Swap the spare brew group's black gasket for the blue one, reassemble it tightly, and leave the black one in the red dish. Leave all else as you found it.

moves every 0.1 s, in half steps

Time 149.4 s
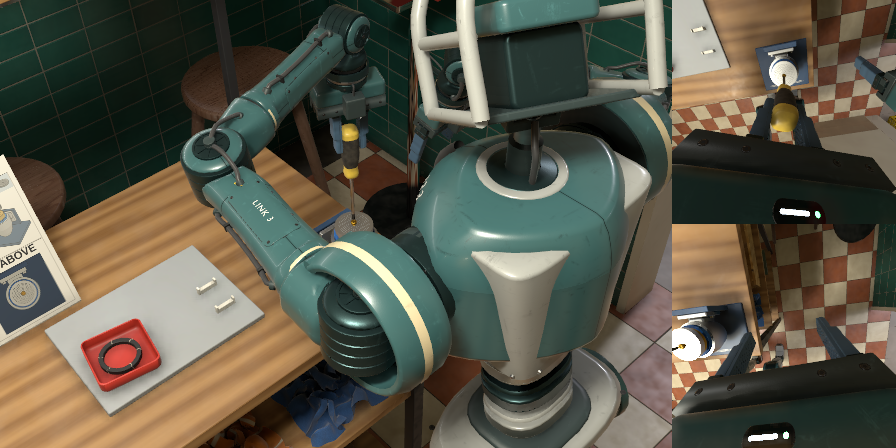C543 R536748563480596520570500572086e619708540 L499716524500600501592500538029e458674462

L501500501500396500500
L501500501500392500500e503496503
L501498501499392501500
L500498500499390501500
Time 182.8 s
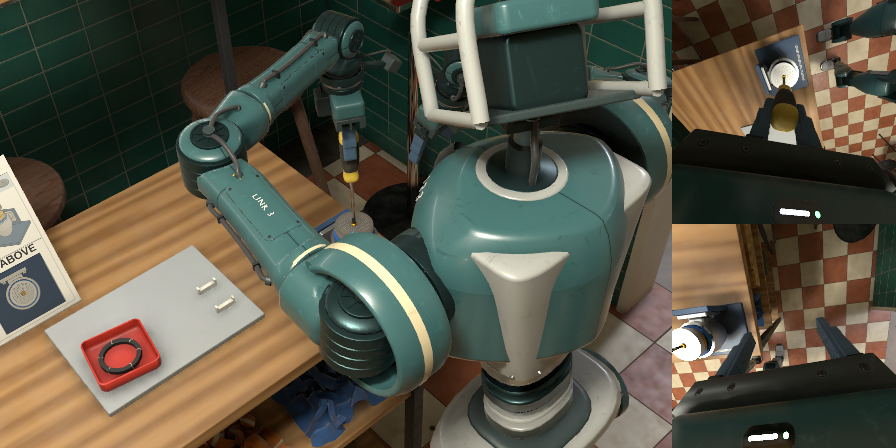C543 R536749563480596520570500572086e619708540 L498719524502600500519500402029e457669460

L501504501501544499500
L501504501501572499500
L500504503501594499500
L502504504500604497500e507502507
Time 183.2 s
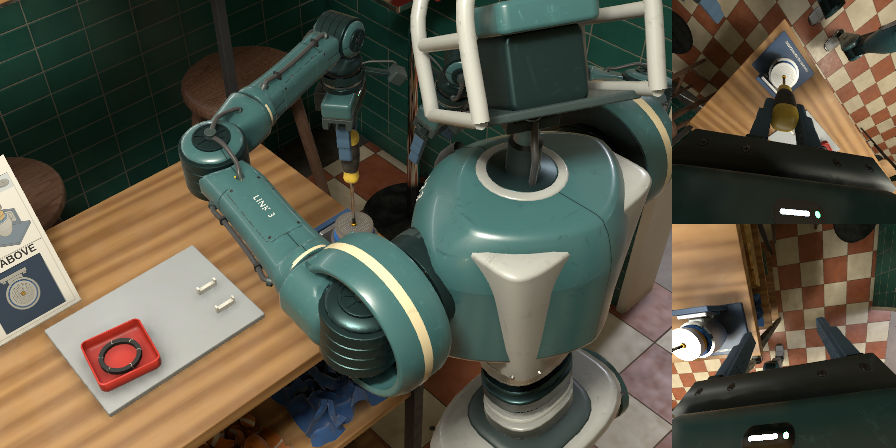C543 R536749563480596520570500572086e619708540 L498719525502600499469500405029e457671461

L503504503501608499500
L503504500501612499500
L501504501501610499500
L501504501499610499500e506500503
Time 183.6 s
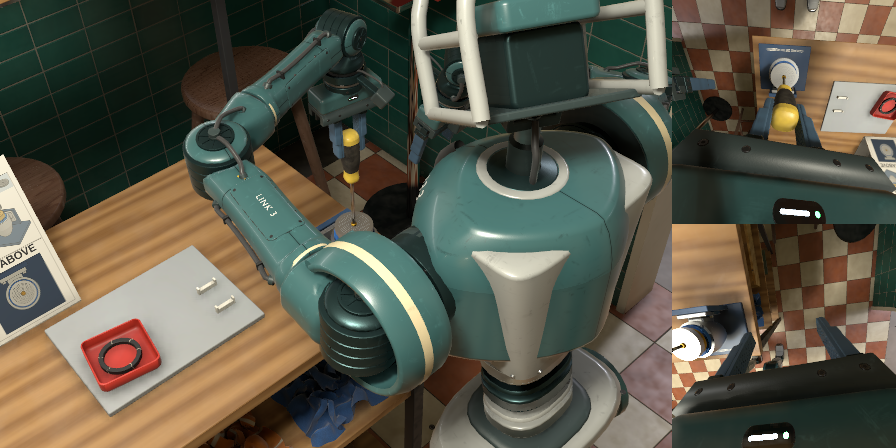C543 R536749563480596520570500572086e619708540 L498719525501600498410500457029e459672462

L501504501500610500500
L503504500500610500500
L503504500500610500500
L501504499500610500500
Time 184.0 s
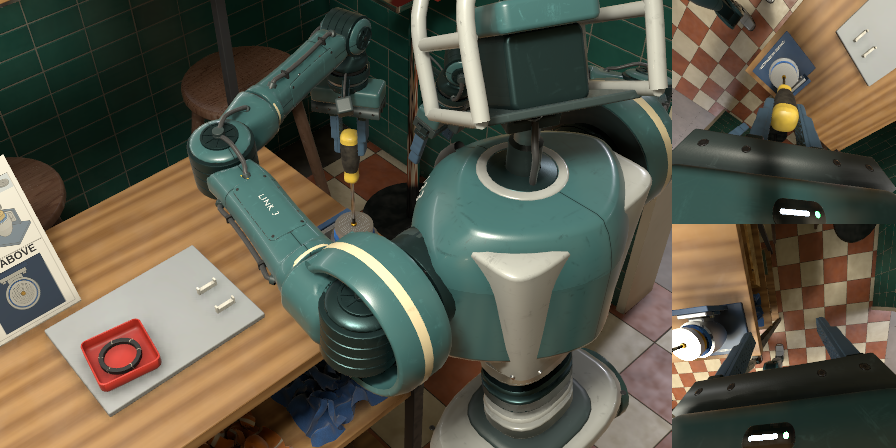C543 R536749563480596520570500572086e619708540 L499719525499600498407500537029e460672463

L501504499500610500500e499500499
L499504499500610500500
L499504499500610500500
L499504499500610500500e494500494
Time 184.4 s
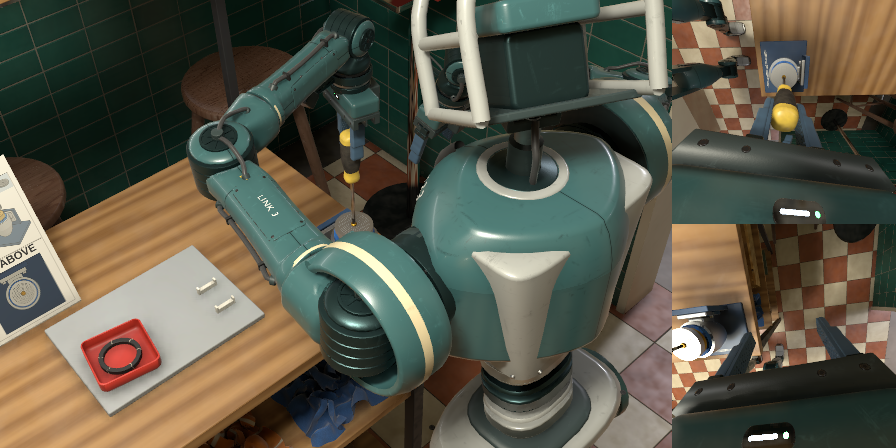C543 R536749563480596520570500572086e619708540 L499719525498600499464500593029e459672462

L499504499500610500500
L499504499500610500500
L499504499501610499500
L499504499501612499500e491502495
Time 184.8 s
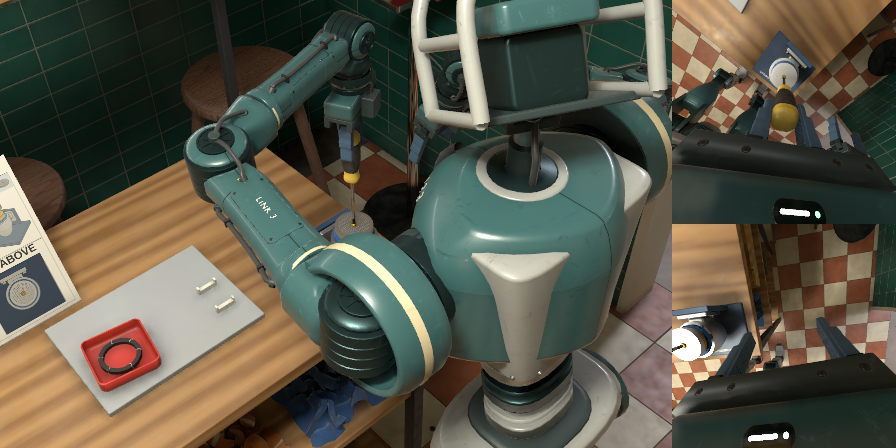C543 R536749563480596520570500572086e619708540 L499719524498600501545500590029e458673462

L499504499503608500500
L497504500503600500500
L497504500501590499500
L499504501501572499500
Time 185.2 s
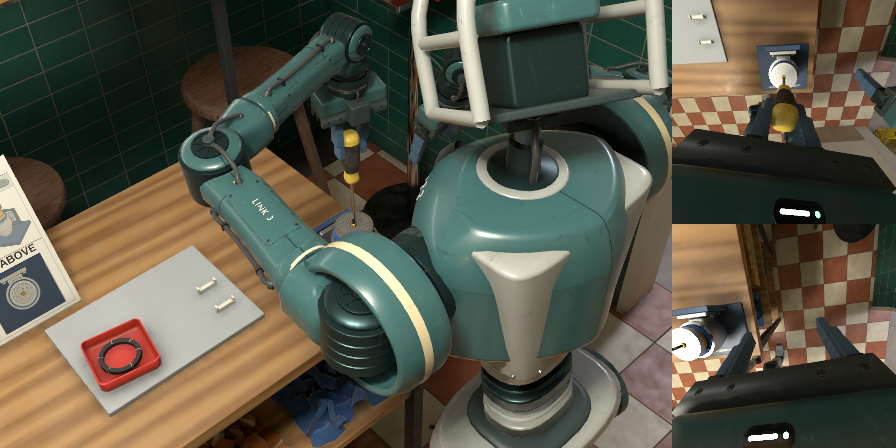C543 R536749563480596520570500572086e619708540 L499719524499600502593500536029e457674461

L499504501500556500500
L500504500500536500500
L500504500500518500500
L500504500500508500500
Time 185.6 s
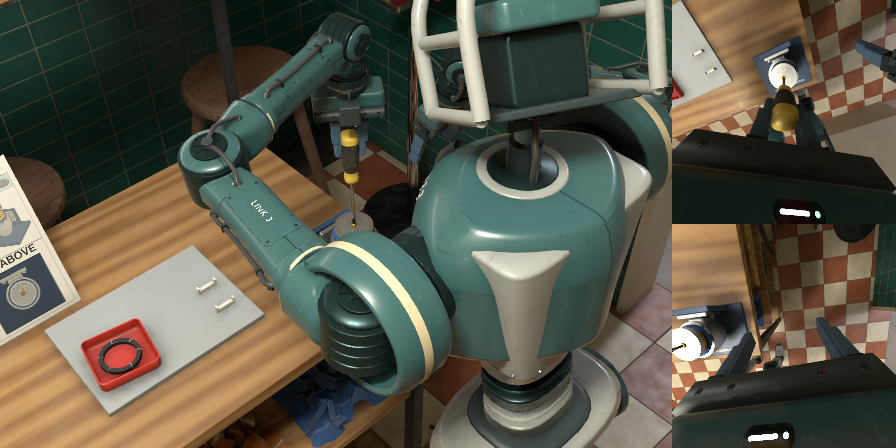C543 R536749563480596520570500572086e619708540 L498719524500600503599500510029e457674461

hold
hold
L501502499500498500500e500492500
L501498499500492500500
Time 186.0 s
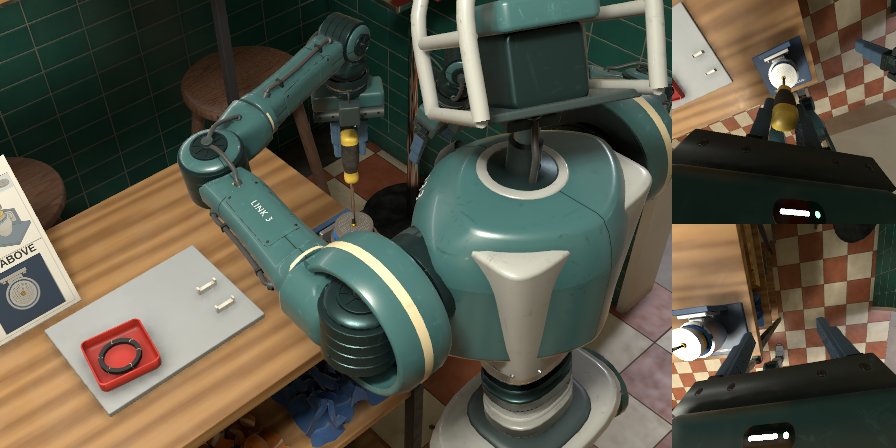C543 R536749563480596520570500572086e619708540 L499719524500600503599500510029e457674461

L500494500500490500500
L500488500500492500500
L500486500500496500500
L500490500
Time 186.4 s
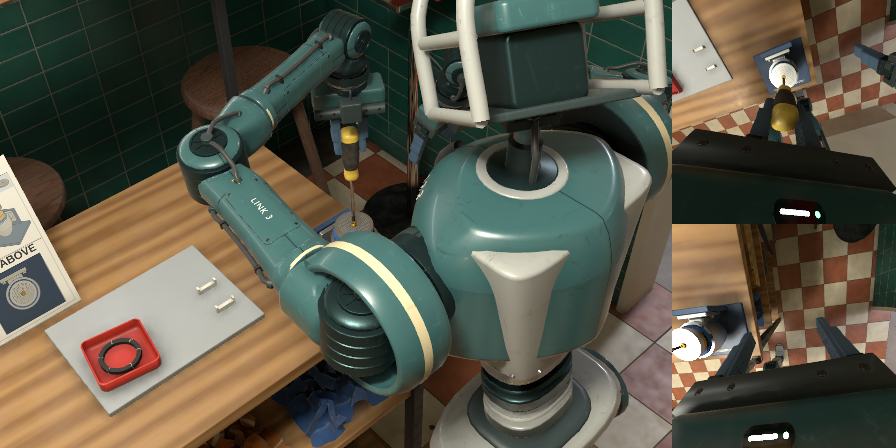C543 R536749563480596520570500572086e619708540 L499717524499600503599500515029e457672461

hold
hold
hold
L500492500
L497486497
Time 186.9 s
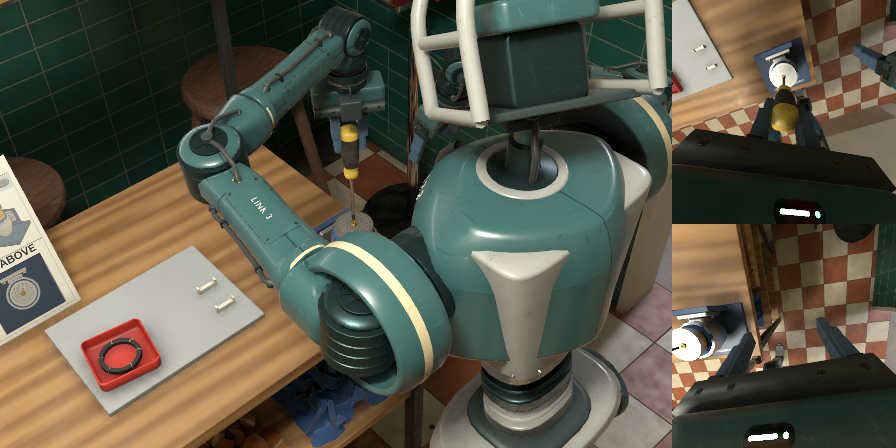C543 R536749563480596520570500572086e619708540 L498716524499600503599500515029e457672461

L487478493506498500500
L474474486513498501500
L456476477520498502500
L443484467524498504500
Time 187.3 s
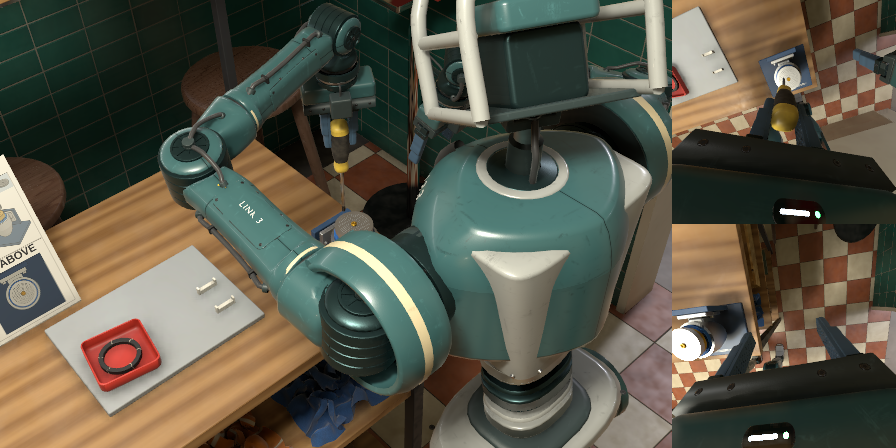C543 R536749563480596519570500572086e619708540 L493711521498599512599500517029e450670455

L433496463527498504500
L428506459530498504500
L428512459533498504500
L431518459531498505500e444524397
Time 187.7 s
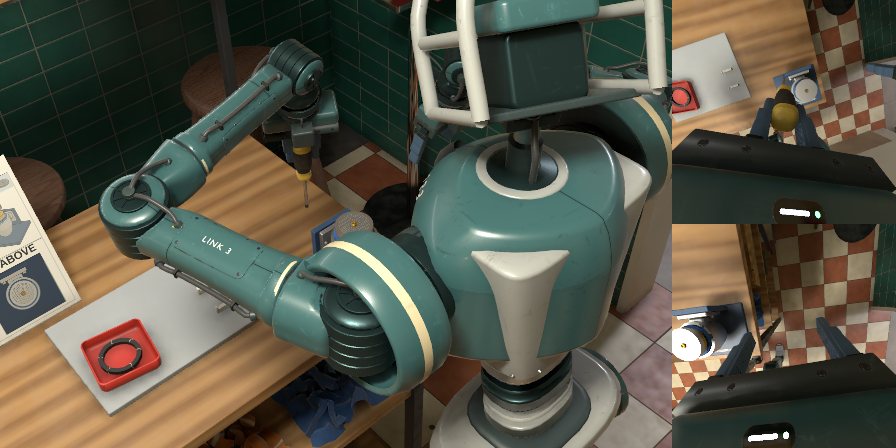C543 R536749563480596519570500572086e619708540 L478712513495594534598499518029e435674435

L434524462531496505500e455528399
Re501496501 L438530466530496504500e465534398
L440534473528496505500
L440540479527494506500
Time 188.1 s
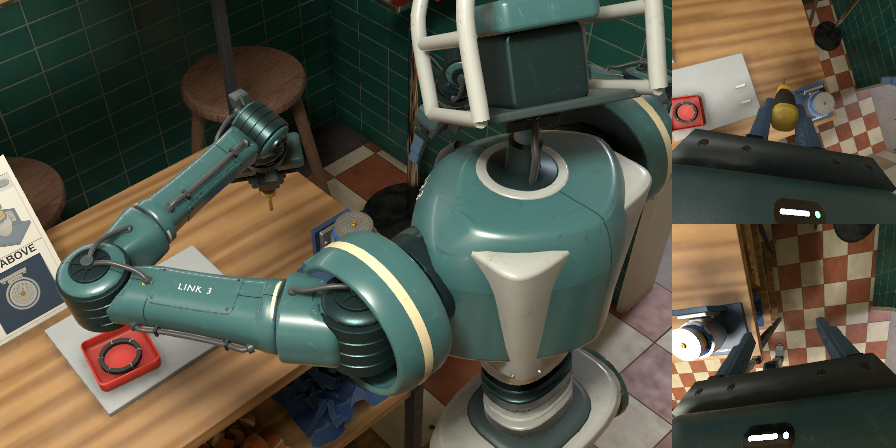C543 R536749563480596520570500572086e619707540 L464718505490583555598498520029e427681413

L440544487530492506500
L439552491530492506500
L443560493528490508500
L449564493529488511500
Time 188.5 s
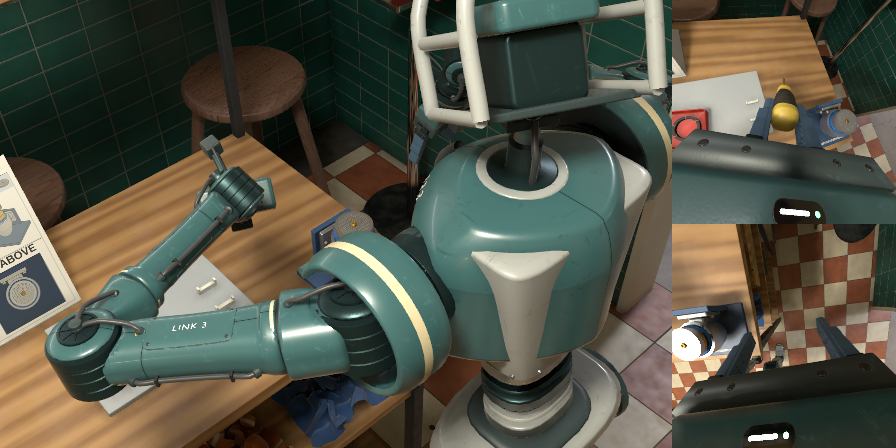C543 R536749563480596520570500572086e619707540 L451729503482569571597498526029e427691397

L462564488529486511500
L473564482527484509500
L484560479526482511500
L490554479524482512500
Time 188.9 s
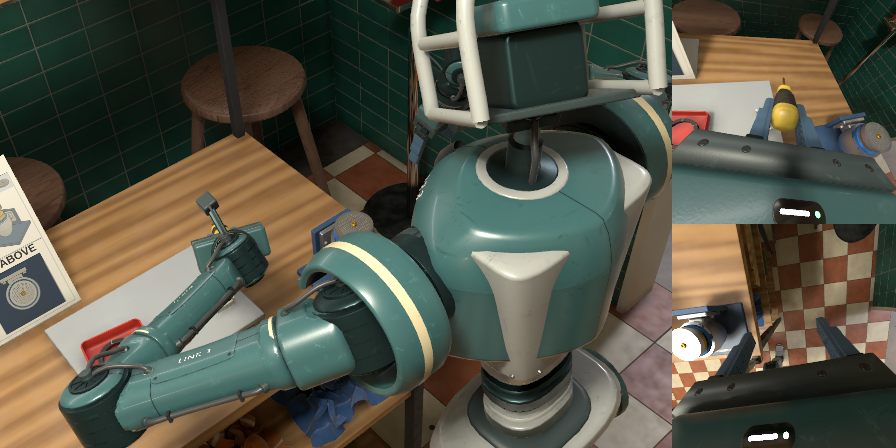C543 R536749563480596519570500572086e619707540 L444743499469552580593499537029e431703388

L495552485524482512500
L496554490523480514500
L493556499523478514500
L492558509522480515500
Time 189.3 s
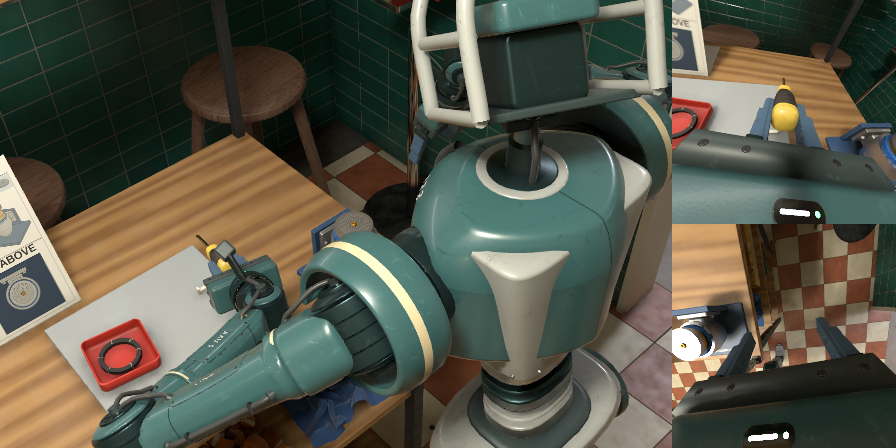C543 R536749563480596520570500572086e619707540 L443755497453534581586500550029e437718387

L490562513522480515500
L490564516520480514500
L490564516517482514500
L492562514514486511500
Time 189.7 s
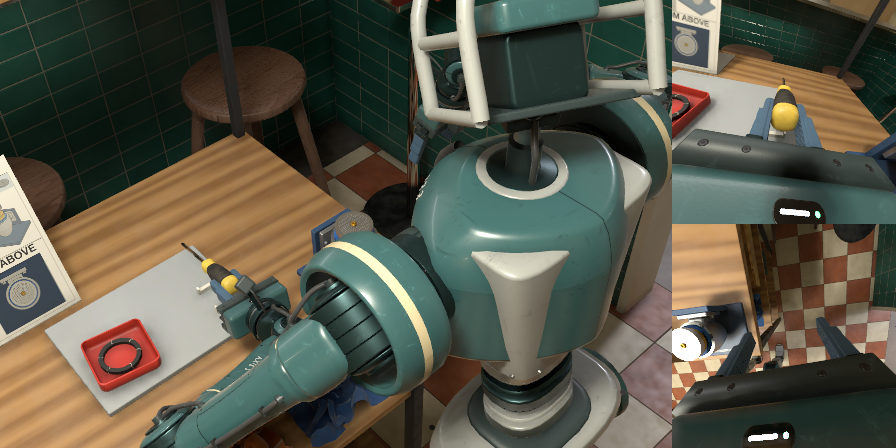C543 R536749563480596520570500572086e619707540 L441769501438516577578500562029e447732394

L496558510507492507500
L499552504504496504500e522520526
L499540501
L500528500
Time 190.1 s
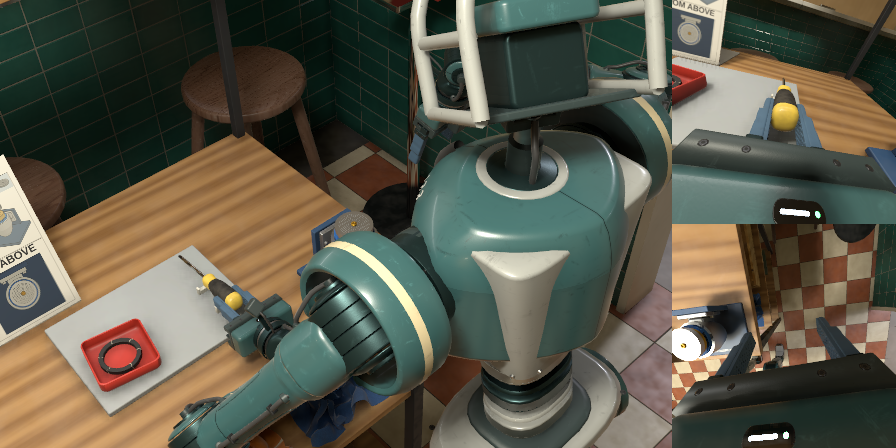C543 R536749563480596520570500572086e619707540 L440781502435510575575500566029e453737399

L501516499
L500508500
hold
hold
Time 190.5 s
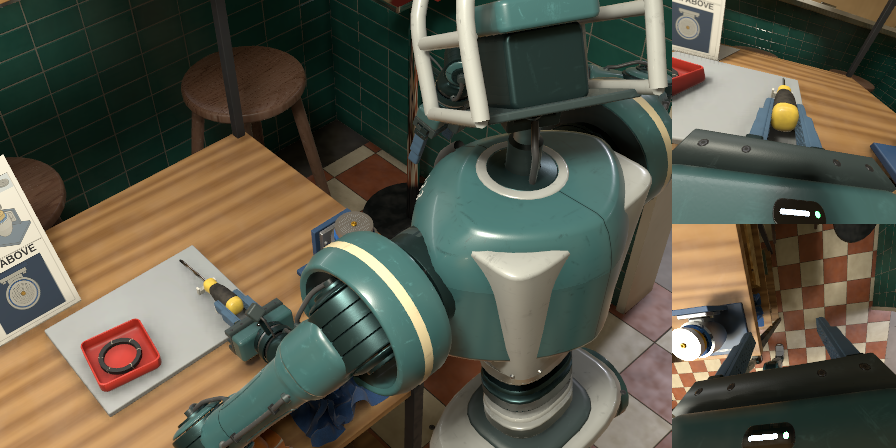C543 R536749563480596520570500572086e619707540 L440783502435510575576500565029e454738400

hold
L500500500500500500531
hold
hold
hold
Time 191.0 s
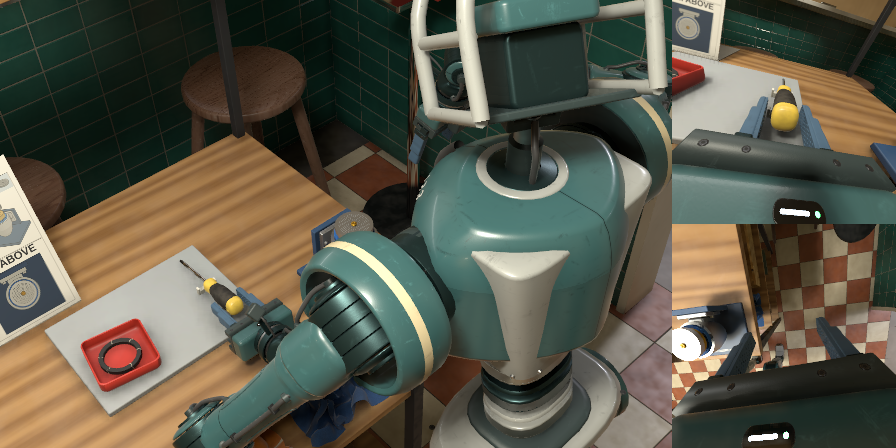C543 R536749563480596520570500572086e619707540 L440783502435510575576500565049e454738400

hold
hold
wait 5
L501498499
L504492496
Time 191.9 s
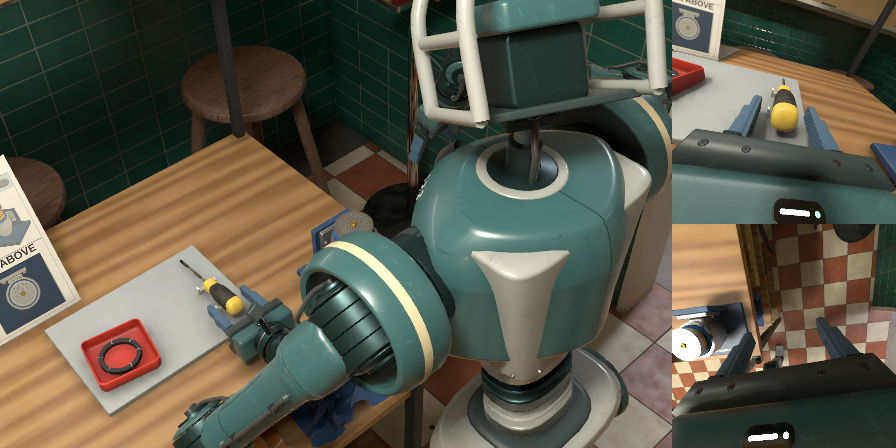C543 R536749563480596520570500572086e619707540 L440783502435510575576500565060e454738400

L505484491
L510472487
L515460481
L521452478
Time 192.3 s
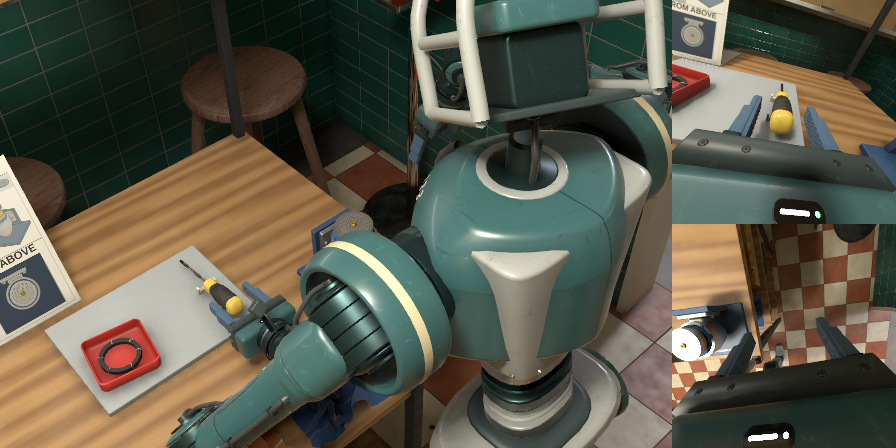C543 R536749563480596519570500572086e619707540 L442777499435510575576500565060e452737396

L522446474
L522448474
L521454475
L518464481
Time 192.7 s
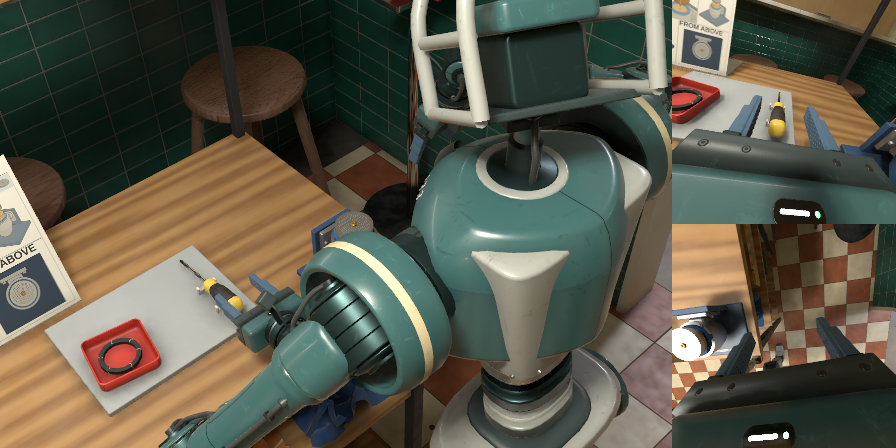C543 R536749563480596519570500572086e619707540 L447766493435510575576500565060e450734390

L511478488
L506488494
hold
hold
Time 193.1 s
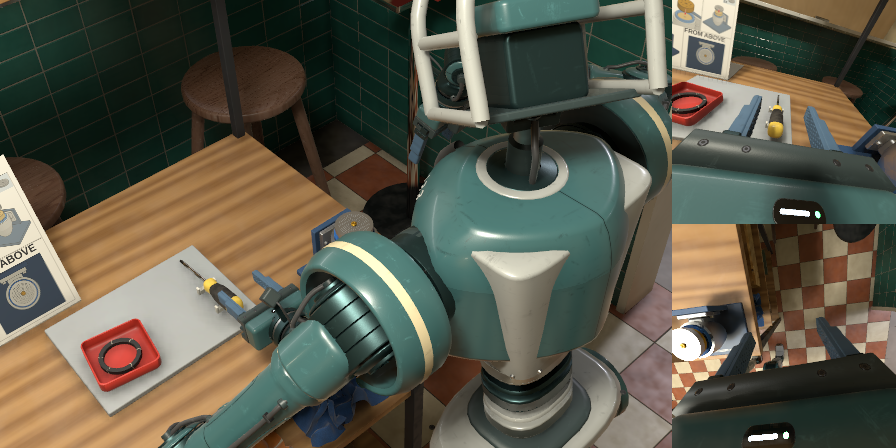C543 R536749563480596520570500572086e619707540 L449763492435510575576500566060e449733388

hold
L500500500
hold
hold
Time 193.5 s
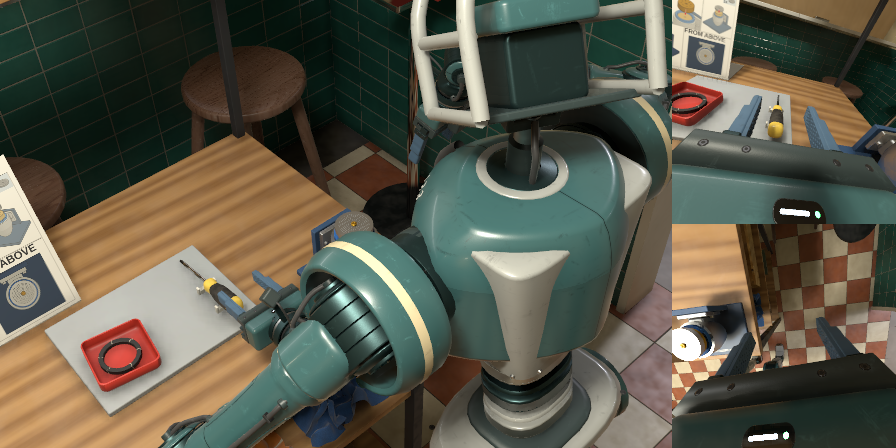C543 R536749563480596520570500572086e619707540 L449763492435510575576500566060e449733388

hold
hold
hold
hold
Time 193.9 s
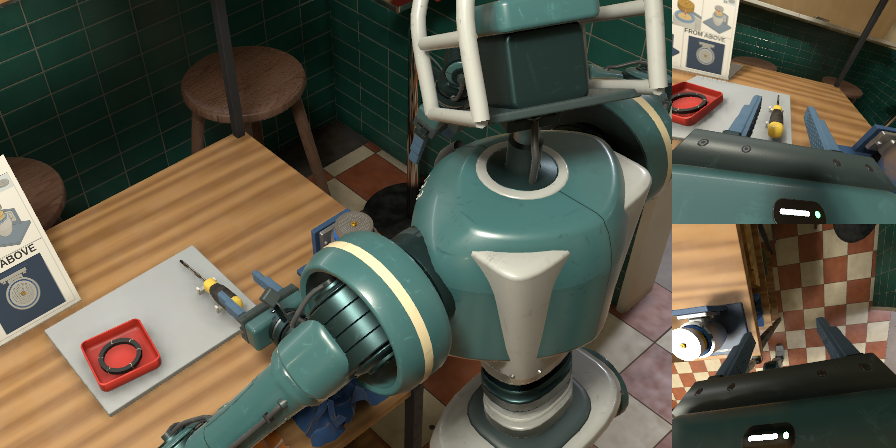C543 R536749563480596520570500572086e619707540 L449763492435510575576500566060e449733388

done
